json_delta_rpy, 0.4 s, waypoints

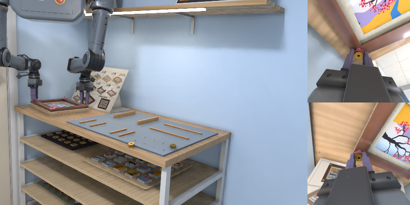R 280 -144 60, 0 0 -100, 31 95 0, 23. L 380 174 58, 0 -1 -100, -100 6 0, 30. Base. Camera -1482 -280 402, 97 -16 -18, -15 -99 6

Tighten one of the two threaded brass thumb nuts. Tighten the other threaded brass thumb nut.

{"right": {"position": {"x": 1.3, "y": 0.0, "z": 0.4}, "rotation": {"roll": 0.0, "pitch": 0.0, "yaw": 0.3}, "grip": 0.35}, "left": {"position": {"x": 0.5, "y": 1.2, "z": 0.7}, "rotation": {"roll": -0.1, "pitch": -0.3, "yaw": 0.8}, "grip": 0.41}, "base": {"forward": -0.2, "left": -0.1, "turn_left": 0.0}}
